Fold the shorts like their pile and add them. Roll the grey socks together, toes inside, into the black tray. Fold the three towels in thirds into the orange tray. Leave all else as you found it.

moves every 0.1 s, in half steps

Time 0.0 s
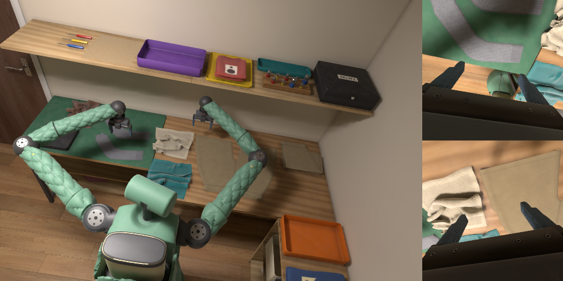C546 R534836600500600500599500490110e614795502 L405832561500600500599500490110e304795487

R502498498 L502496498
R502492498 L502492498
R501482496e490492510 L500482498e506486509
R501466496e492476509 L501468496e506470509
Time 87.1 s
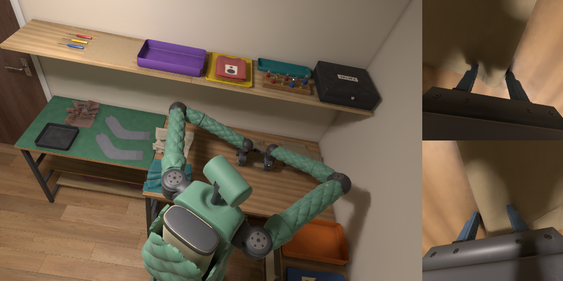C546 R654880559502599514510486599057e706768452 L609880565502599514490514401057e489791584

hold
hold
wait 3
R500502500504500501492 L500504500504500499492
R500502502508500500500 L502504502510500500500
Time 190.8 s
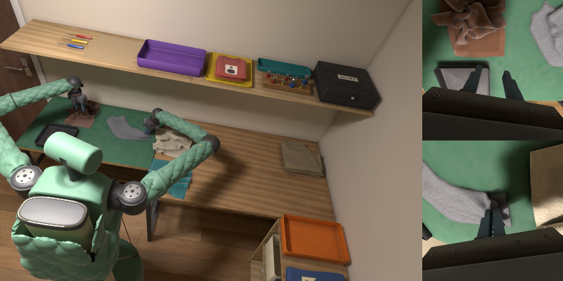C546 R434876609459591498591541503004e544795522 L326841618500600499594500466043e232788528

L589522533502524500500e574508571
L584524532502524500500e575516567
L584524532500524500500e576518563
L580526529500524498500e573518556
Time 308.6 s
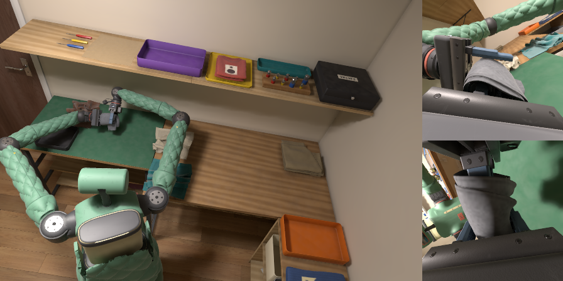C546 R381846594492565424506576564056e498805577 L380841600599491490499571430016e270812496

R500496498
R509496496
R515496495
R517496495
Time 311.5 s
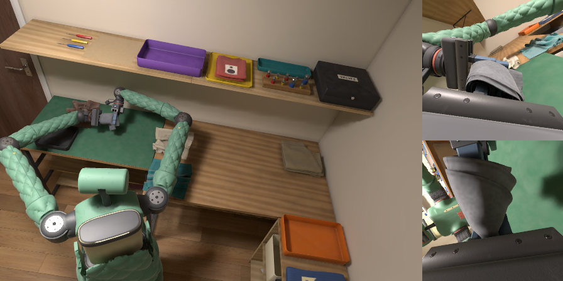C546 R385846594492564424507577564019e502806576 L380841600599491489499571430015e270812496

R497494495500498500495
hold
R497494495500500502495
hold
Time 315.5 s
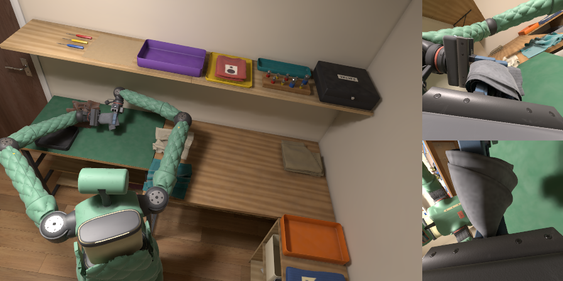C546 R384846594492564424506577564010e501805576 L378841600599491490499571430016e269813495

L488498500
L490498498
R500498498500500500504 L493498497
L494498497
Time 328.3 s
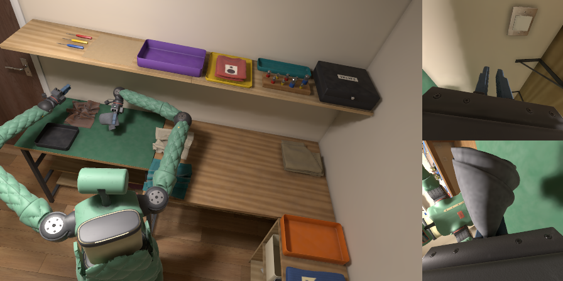C546 R384846593492564424506577564009e501805576 L304810638541483590513404476016e249804467

hold
hold
hold
L505496497
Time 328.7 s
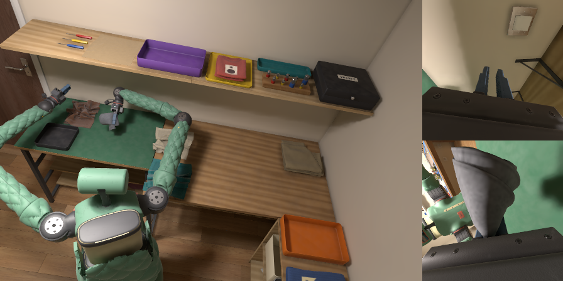C546 R384846593492564424506577564009e501805576 L304810639541483590513404476016e249804467

L507496497
hold
hold
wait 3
L502494498
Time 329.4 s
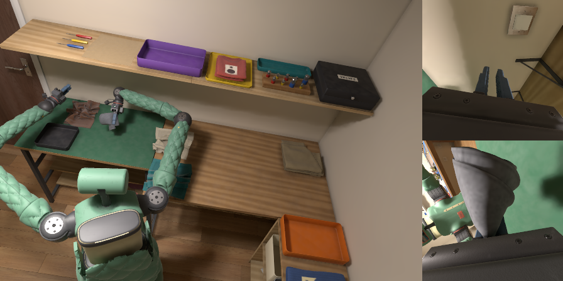C546 R384846593492564424506577564009e501805576 L305810639541483590513404476016e249804467

L502492498501500496500
L504486499501500492500e511504518
L504482499502500488500e512502521
L506476501503500484500e512502521
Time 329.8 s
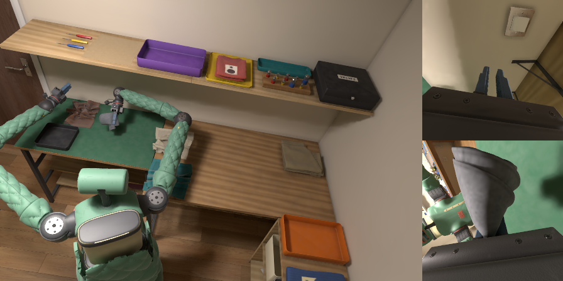C546 R384846593492564424506577564009e501805576 L305808639540480589508403475016e250804468

L506472501504502480500e512506523
L506468503502502478500e512510525
L502464502503500474500e512510525
L501460504506500471500e514508525
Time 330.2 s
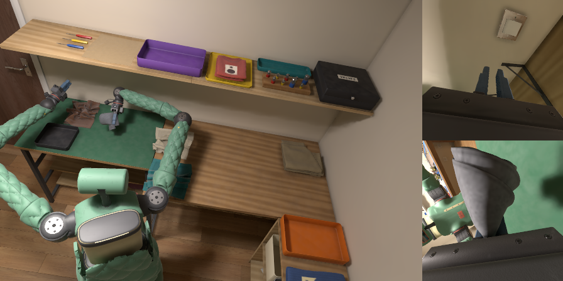C546 R384846593492564424506577564009e501805576 L306801640536471588488404473016e251804469

L499456504506502467500e515508527
L495452505507502463500e517508530
L491452506507500461500e517512530
L487452506508498459500e516514532
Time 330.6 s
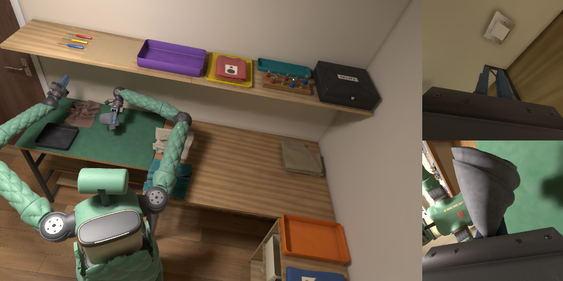C546 R384846593492564424506577564009e501805576 L304791642527457586462413469016e253803472

L480452507508498455500e518514534
L475454505509498453500e518514534
L470458507507496450500e518516532
L464460506508494447500e520516534
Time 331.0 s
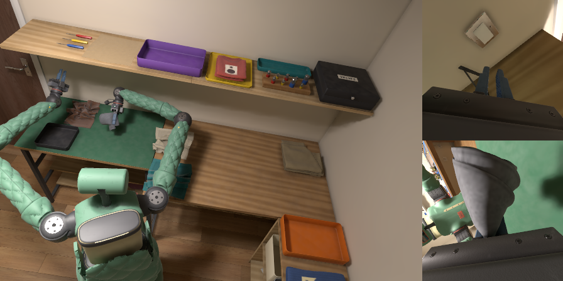C546 R384846593492564424506577564009e501805576 L298782644507446584434434463016e255804476

L458468504508494445500e522514537
L452474505509492443500e524512537
L450484505507490442500e524514537
L448494505505488440500e524516537
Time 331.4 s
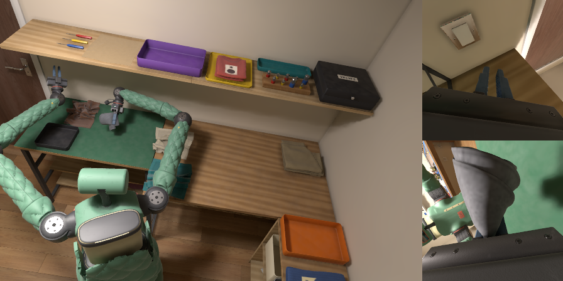C546 R384846593492564424506577564009e501805576 L287778646477445580415470456016e258805480

L449506503506486438500e525518539
L451520501503484440500e527516540
R500498498 L451532499502482437500e527518540
L454542497500480437500e528516538
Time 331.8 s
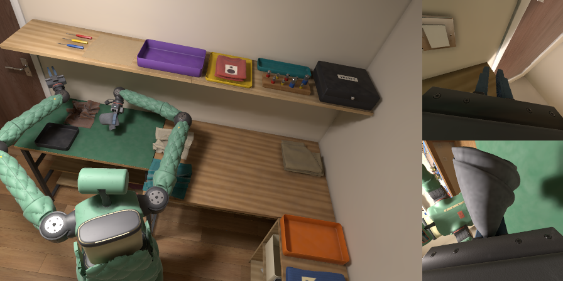C546 R384846593492564424506577564009e501805576 L277782647450458576415506447016e262806485

L462552495500480437500e529514538
L471562491497478438500e529516538
L478574486493476440500e528518536
L483578483489476441500e527514531
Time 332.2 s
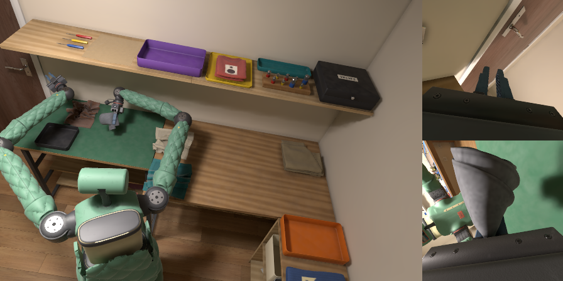C546 R384846594492564424506577564009e501805576 L270799645424494564440542432016e266807490

L482580476484476444500e523516529
L479580470479476447500e520516526
L476576465477478451500e515512519
L469570460472480452500e511510516
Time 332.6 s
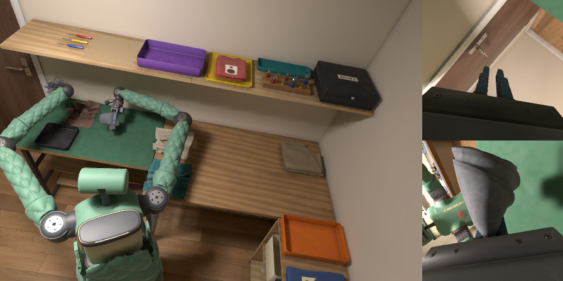C546 R384846594492564424506577564009e501805576 L265817639419534548471548417016e268808493

L466560455470482456500e508508512
L464554453469486458500e503506505
L466548451469490460500e500506500
L471542450471494460500e498506500
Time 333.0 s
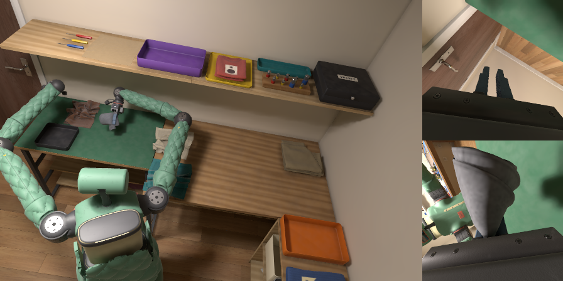C546 R384846593492564424506577564009e501805576 L258829629431567529492533406016e266807490

L479534451473496460500e498506498
L485526452475498461500e500504500
L490520453477500459500e501502504
L496516457479502461500e503506507
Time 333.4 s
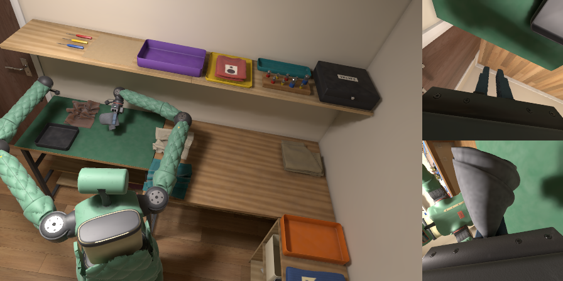C546 R384846593492564424506577564009e501805576 L255835619455588514500516401016e263806487

L498510459483504462500e501508506
L503504462485506463500e501508504
L505498464486506465500e504506509
L508494469489506470500e506506511
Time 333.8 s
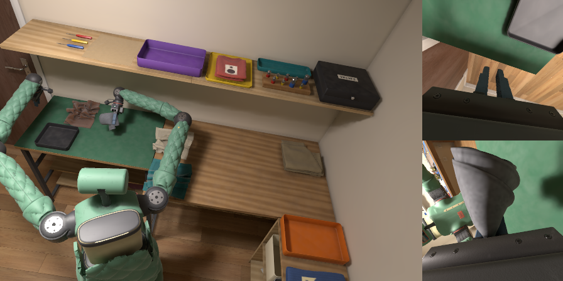C546 R384846593492564424506577564009e501805576 L255836612480598505499505400016e261805484

L507490471491506470500e505508507
L507488473493506470500e505506507
L507488475495506475500e506506511
L508486479496506477500e508506514
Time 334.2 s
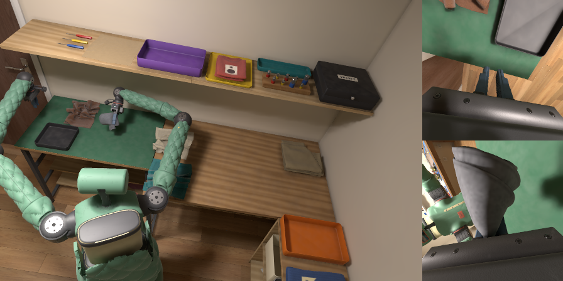C546 R384846593492564424506577564009e501805576 L257835607498600501495501400016e259805481

L508486481496506479500e510506514
L507486483497506481500e509506516
L507488485499504486500e509506516
L504488489498502487500
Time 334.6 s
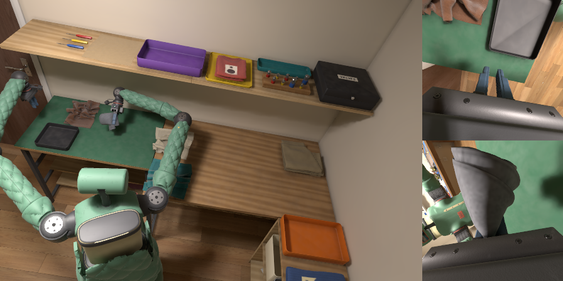C546 R384846593492564424506577564009e501805576 L258832603513599499491500400016e258804480

L504490491498502489500
L503492493499502494500
hold
hold
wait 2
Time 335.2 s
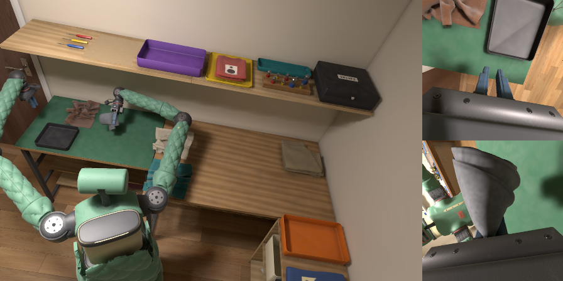C546 R384846593492564424506577564009e501805576 L258831603517599498490500400016e258805479

hold
R494496497
R485496495502500500500
R467496494504500499500
R453496491506500499500
